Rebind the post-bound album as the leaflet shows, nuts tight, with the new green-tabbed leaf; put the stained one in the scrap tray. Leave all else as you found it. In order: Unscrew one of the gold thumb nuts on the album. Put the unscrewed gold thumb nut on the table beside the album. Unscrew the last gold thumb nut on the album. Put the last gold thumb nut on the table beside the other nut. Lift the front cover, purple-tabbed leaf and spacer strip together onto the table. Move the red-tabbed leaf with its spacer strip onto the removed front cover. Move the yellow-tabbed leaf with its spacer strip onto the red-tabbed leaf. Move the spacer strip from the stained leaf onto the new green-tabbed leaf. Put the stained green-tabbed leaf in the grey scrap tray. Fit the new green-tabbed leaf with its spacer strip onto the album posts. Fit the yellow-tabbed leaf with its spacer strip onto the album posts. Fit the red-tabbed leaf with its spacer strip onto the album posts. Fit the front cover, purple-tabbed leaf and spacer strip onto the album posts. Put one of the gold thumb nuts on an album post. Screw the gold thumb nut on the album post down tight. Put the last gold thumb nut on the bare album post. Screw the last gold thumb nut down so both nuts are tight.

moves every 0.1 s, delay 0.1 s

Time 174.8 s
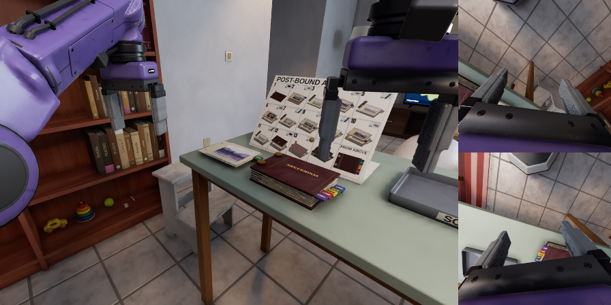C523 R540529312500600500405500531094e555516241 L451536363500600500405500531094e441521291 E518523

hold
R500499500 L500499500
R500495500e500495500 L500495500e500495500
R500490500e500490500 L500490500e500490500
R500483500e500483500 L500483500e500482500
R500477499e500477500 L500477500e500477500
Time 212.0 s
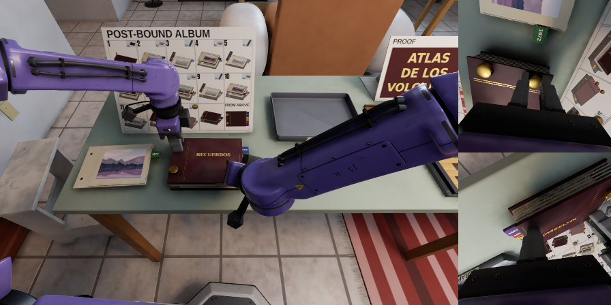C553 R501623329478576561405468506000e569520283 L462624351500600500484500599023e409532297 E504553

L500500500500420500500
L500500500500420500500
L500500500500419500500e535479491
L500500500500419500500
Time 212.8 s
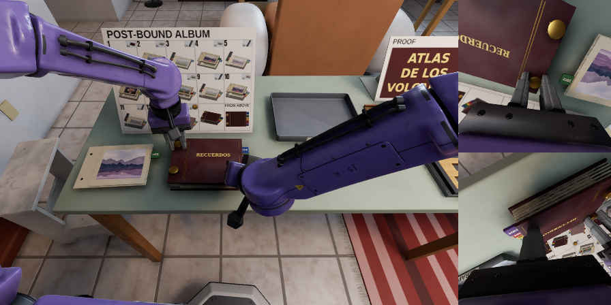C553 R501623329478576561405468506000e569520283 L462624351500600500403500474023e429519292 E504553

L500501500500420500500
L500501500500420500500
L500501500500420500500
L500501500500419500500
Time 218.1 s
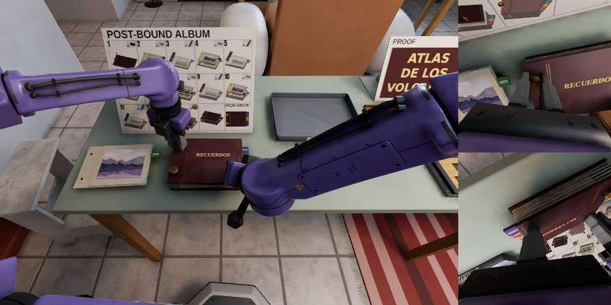C553 R501623329478576561405468505000e569520283 L462624350500600500593500463022e397551300 E504553

L500501501500454500500
L500501501500435500500e508482497
L500501501500425500500
L500501501500421500500
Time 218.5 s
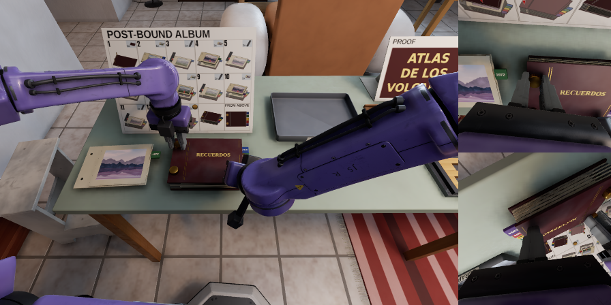C553 R501623329478576561405468505000e569520283 L462624351500600500600500496022e398547300 E504553

L500501501500420500500e513477496
L500501501500419500500
L500501501500419500500
L500501501500419500500e519475494
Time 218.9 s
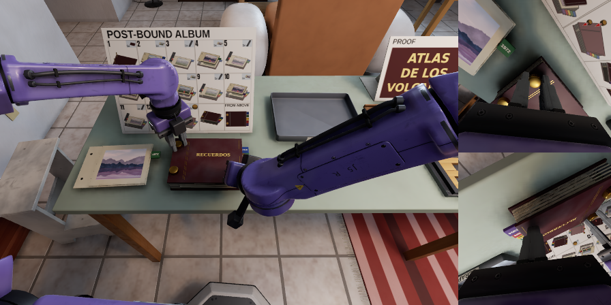C553 R501623329478576561405468505000e569520283 L462624351500600500571500571022e402540299 E504553

L500501501500419500500
L500501501500419500500
L500501501500419500500e525475493
L500501501500419500500
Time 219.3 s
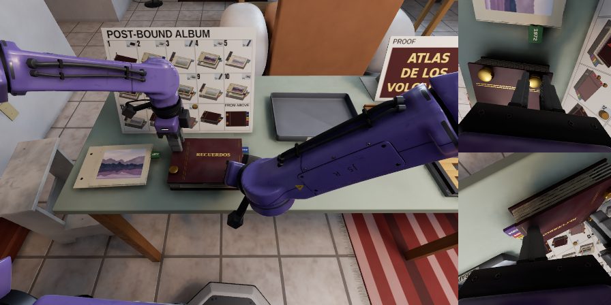C553 R501623329478576561405468506000e569520283 L462624351500600500495500600022e409533297 E504553

L500501500500419500500
L500501500500420500500
L500501500500420500500e535478491
L500501500500420500500
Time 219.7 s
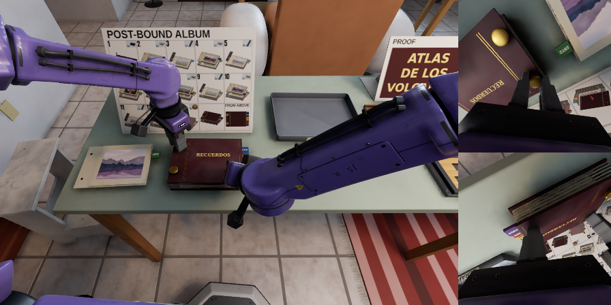C553 R501623329478576561405468506000e569520283 L462624351500600500422500563022e417525294 E504553

L500501500500419500500
L500501500500419500500
L500501500500419500500e539488490
L500501500500420500500
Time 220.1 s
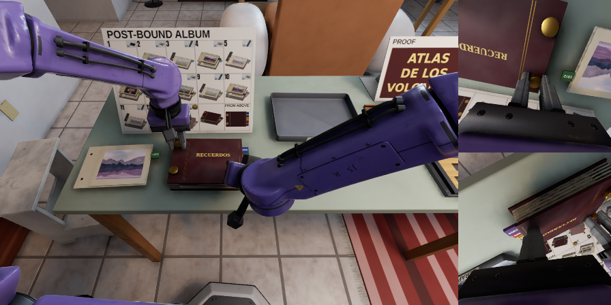C553 R501623329478576561405468506000e569520283 L462624351500600500401500484022e429519291 E504553

L500501500500420500500
L500501500500420500500
L500501500500419500500
L500501500500419500500
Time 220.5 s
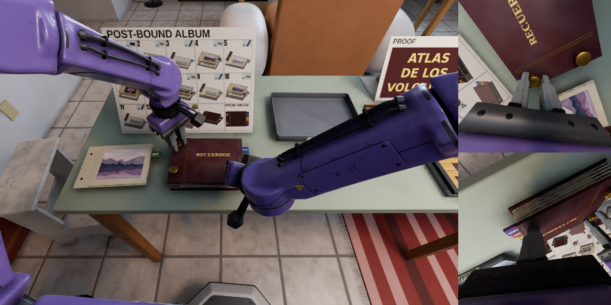C553 R501623329478576561405468506000e569520283 L461624351500600500445500416022e440516288 E504553

L500501501500423500500
L501501501500443500500
L500501501500466500500
hold
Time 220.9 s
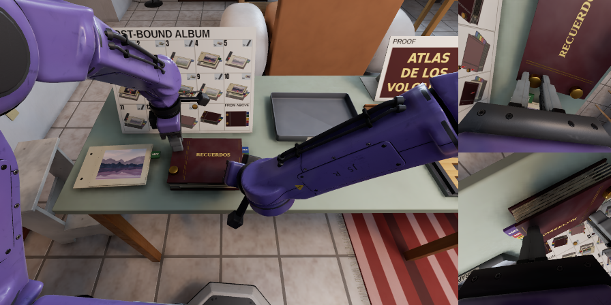C553 R501623329478576561405468506000e569520283 L461624351500600500522500402022e452516286 E504553

hold
hold
hold
L500501501500500500514
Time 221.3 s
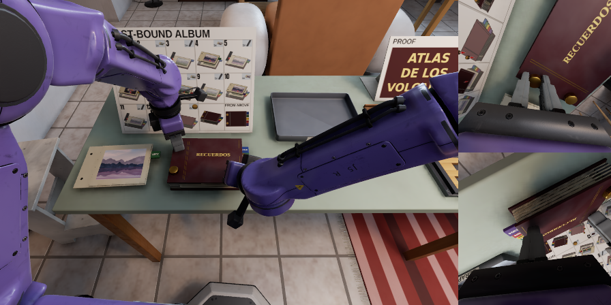C553 R501623329478576561405468506000e569520283 L461624351500600500534500406022e454517285 E504553

L500501501500500500511
hold
hold
L500501500500504500500e495499501
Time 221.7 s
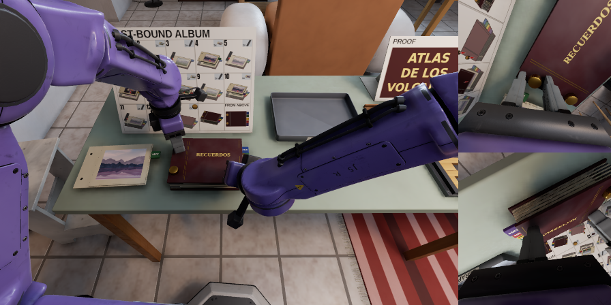C553 R501623329478576561405468506000e569520283 L461624351500600500534500406033e454517285 E504553

L500501500500522500500e487498503
L500501500500545500500
L500500501500563500500
L500500501500573501500
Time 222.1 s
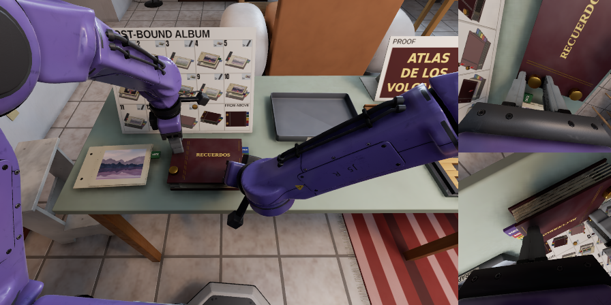C553 R501623329478576561405468506000e569520283 L461624350500600500510500401033e451516286 E504553

L500500501500576501500e462502509
L500500501500578501500
L500500501500578500500
L500500501500578500500
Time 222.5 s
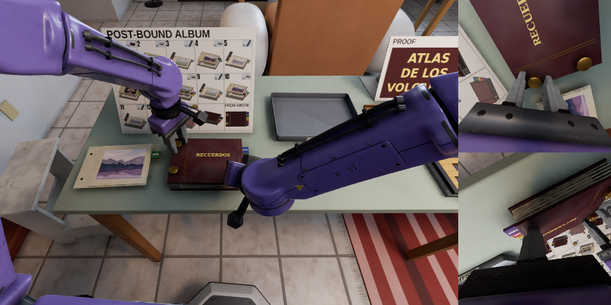C553 R501623329478576561405468505000e569520283 L461624350500600500437500422033e440517289 E504553

L500500501500578500500
L500501500500578500500e461514510
L500500501500578500500
L500501501500578500500
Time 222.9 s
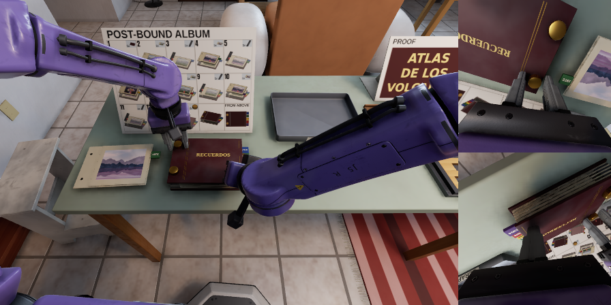C553 R501623329478576561405468505000e569520283 L462624350500600500400500493033e429519291 E504553

L500500501500578500500e463520510
L500500501500578500500
L500500501500578500500
L500501501501577500500e469525508
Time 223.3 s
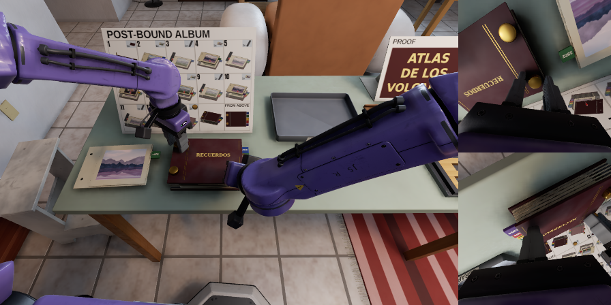C553 R501623329478576561405468505000e569520283 L462624350500600500426500568033e418525294 E504553

L500501501501577500500
L500501501501578500500
L499500501500578501500e476527507
L500500501500578501500
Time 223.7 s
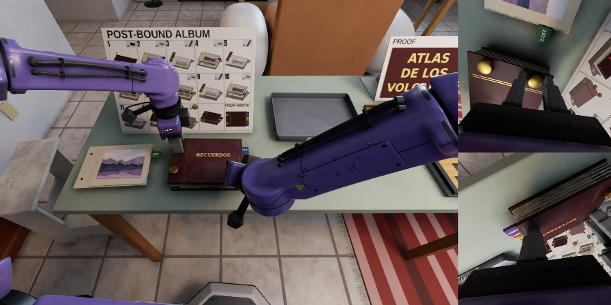C553 R501623329478576561405468505000e569520283 L462624350501600500498500600033e409532297 E504553

L500500501500578501500
L500500501500575500500
L500500501500563500500e485521503
L500500500500546500500
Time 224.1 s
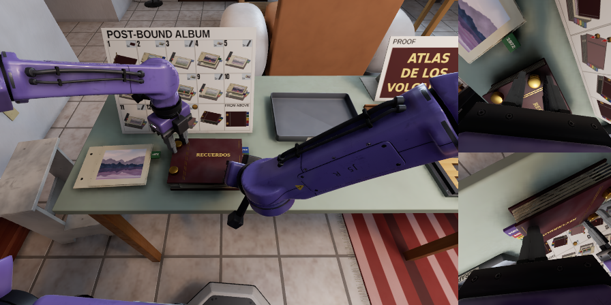C553 R501623329478576561405468505000e569520283 L462624350500600500570500571033e403540299 E504553

L500500500500528500500
hold
L500500501
L500500501500502500480
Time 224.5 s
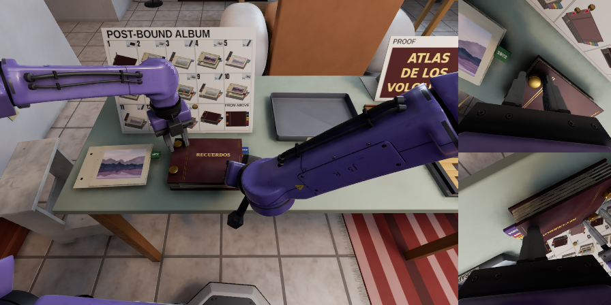C553 R501623329478576561405468505000e569520283 L462624350500600500589500545033e400544299 E504553

hold
hold
hold
hold
hold
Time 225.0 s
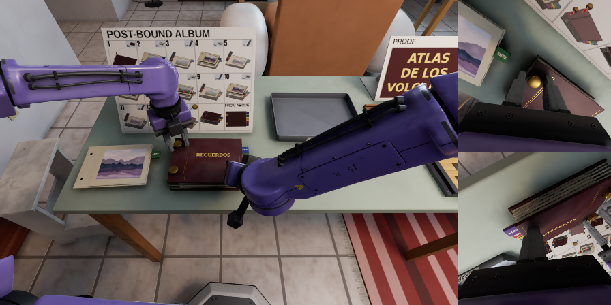C553 R501623329478576561405468505000e569520283 L462624351500600500590500544033e400544299 E504553

hold
hold
L500500500500496500500
L500500500500477500500
L500500500500454500500
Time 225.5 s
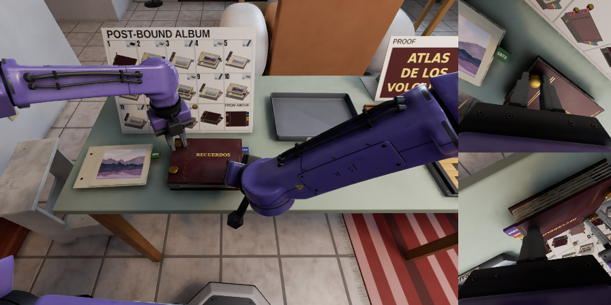C553 R501623329478576561405468505000e569520283 L462624351500600500589500546023e400544299 E504553

L500500500500435500500e512480496
L500500500500425499500
L500500500500421500500
L500500500500420500500
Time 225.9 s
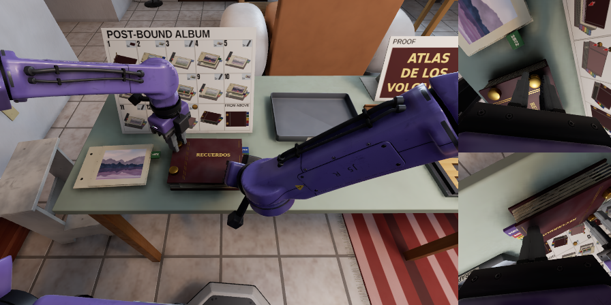C553 R501623329478576561405468505000e569520283 L462624350500600500545500589023e403539298 E504553

L500500500500419500500e524474493
L500500500500419500500
L500500501500419500500
L500500501500419500500e530476492
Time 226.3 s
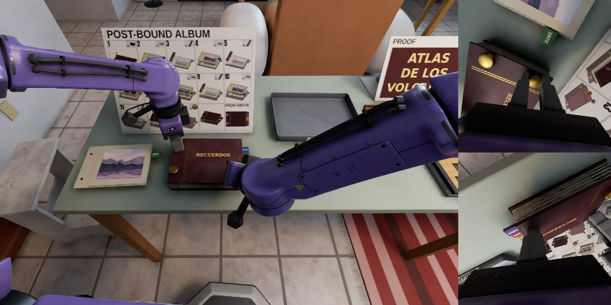C553 R501623329478576561405468506000e569520283 L462624350500600500464500593023e410531296 E504553

L500500501500419500500
L500500501500420500500
L500501501500420500500
L500501501500420500500e537482490
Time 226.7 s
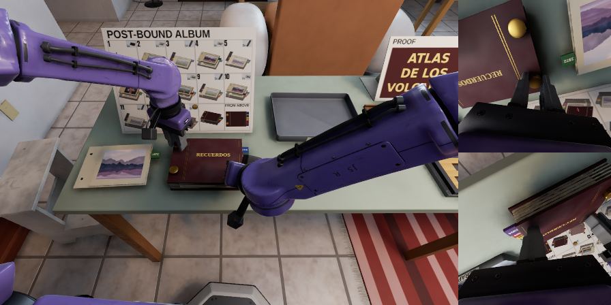C553 R501623329478576561405468506000e569520283 L462624351500600500407500536023e420524294 E504553

L500501501500419500500
L500501501500419500500
L500501501500419500500
L500501501500420500500
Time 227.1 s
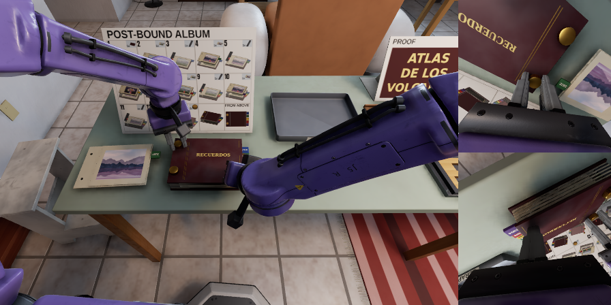C553 R501623329478576561405468506000e569520283 L462624351500600500411500454023e431519291 E504553

L500501501500420500500e538494490
L500501501500420500500
L500501501500420500500
L500500501500423500500
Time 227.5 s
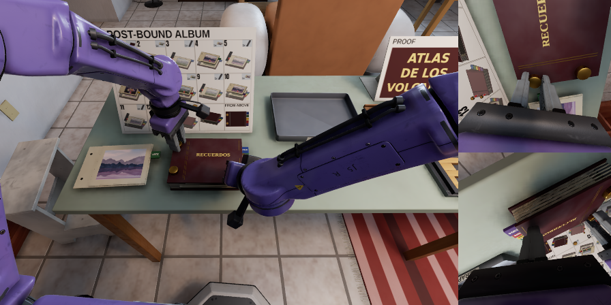C553 R501623329478576561405468506000e569520283 L462624351500600500474500403023e443516288 E504553

L500499501500443500500
L500497501500465500500
L500493501
L500491500
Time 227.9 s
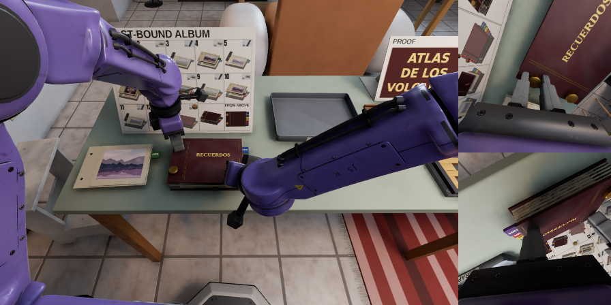C553 R501623329478576561405468506000e569520283 L462623351500600500532500405023e452516286 E504553

L499491500
L499492500
L500495501
hold
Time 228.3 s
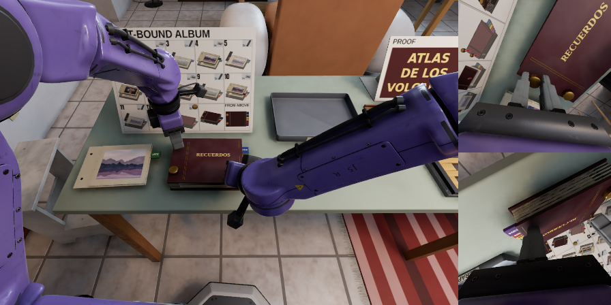C553 R501623329478576561405468506000e569520283 L461621350500600500535500406023e453515284 E504553

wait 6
L500501501
hold
hold
L499501498500511500500
L497500495500524500500
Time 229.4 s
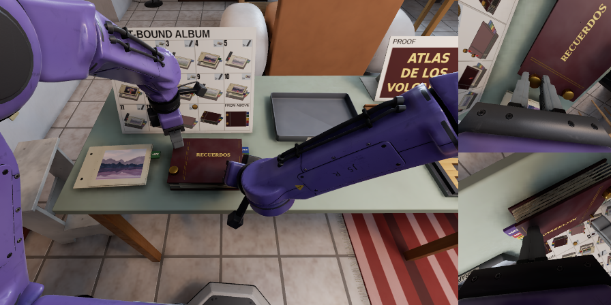C553 R501623329478576561405468506000e569520283 L462620351500600500534500406023e453515284 E504553

L495500492500540500500e477494499
L494500490500551500500e469493499
L493500488500561500500
L492501486500566500500
